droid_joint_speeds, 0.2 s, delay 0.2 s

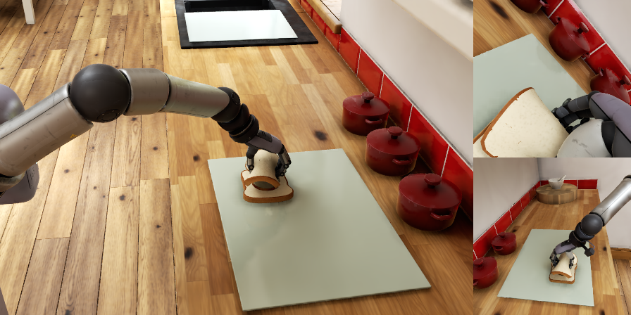R joints 128 9 39 83 101 39 -110, 611 3 51, 0 5 -100, 100 -2 0, 41, tips 13 11 104, 17 65 105, 4 64 105, -10 59 102. Torso joints 724. Camera 406 -983 711, 12 84 -53, 99 -13 1

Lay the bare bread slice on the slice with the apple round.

[0.00, 0.00, 0.00, 0.00, 0.00, 0.00, 0.00, 0.50, 0.000, 0.000, 0.000, 0.000, 0.000, 0.000, 0.000, 0.000, 0.000, 0.000, 0.000, 0.000, 0.000]
